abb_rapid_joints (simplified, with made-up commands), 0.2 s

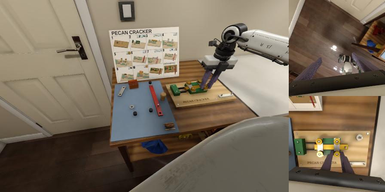R joints 34 91 -32 94 -89 92 -149, 367 -553 59, 0 0 -100, -46 -89 0, 30. L joints 146 73 -123 118 113 -102 62, 347 349 190, 0 0 -100, 33 -94 0, 128. Torso joints 324. Base. Head -29 46. Camera 140 -40 445, 61 -34 -72, -49 -87 0
T_ROB_R: MoveAbsJ [33.8,91.4,-31.7,94.3,-88.7,91.9,-149.0], v10, fine, tool0;
T_ROB_R: g_MoveTo 29.7;
T_ROB_L: MoveAbsJ [145.5,73.3,-122.7,117.8,112.6,-101.8,62.0], v10, fine, tool0;
T_ROB_L: g_MoveTo 128.0;
Set_torso [324.4];
Set_base [0.0,0.0,0.0];
Set_head [-29.5,45.9];

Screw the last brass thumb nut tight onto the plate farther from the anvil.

T_ROB_R: MoveAbsJ [33.8,91.5,-31.7,94.3,-88.7,91.9,-148.9], v10, fine, tool0;
T_ROB_R: g_MoveTo 9.7;
